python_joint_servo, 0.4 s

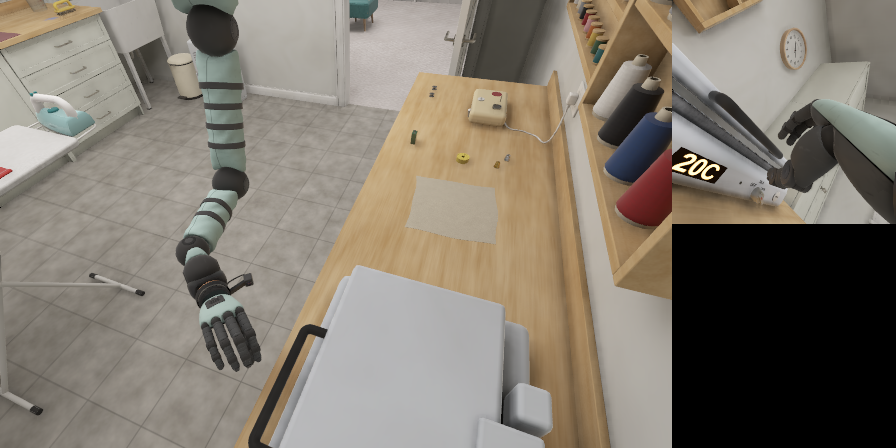R joints -60 16 83 -41 4 0, 114 639 998, -13 88 -45, -17 43 89, 44, tips 15 18 124, 23 77 125, 5 76 125, -13 77 122, -34 77 109. Torso joints 372. Base. Camera 44 938 1592, -23 -66 -72, -93 36 -4
arm.servo_j([-1.053, 0.272, 1.447, -0.718, 0.063, -0.003])
arm.gripper.move(0.044)
arm.move_thumb(0.015, 0.018, 0.124)
arm.move_index(0.023, 0.077, 0.125)
arm.move_middle(0.005, 0.076, 0.125)
arm.move_ring(-0.013, 0.077, 0.122)
arm.move_little(-0.034, 0.077, 0.109)
torso.move(0.372)
base.move(0.000, 0.000, 0.000)

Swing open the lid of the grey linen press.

arm.servo_j([-1.007, 0.418, 1.257, -0.952, 0.171, -0.129])
arm.gripper.move(0.043)
arm.move_thumb(0.015, 0.017, 0.124)
arm.move_middle(0.005, 0.077, 0.125)
arm.move_ring(-0.014, 0.077, 0.122)
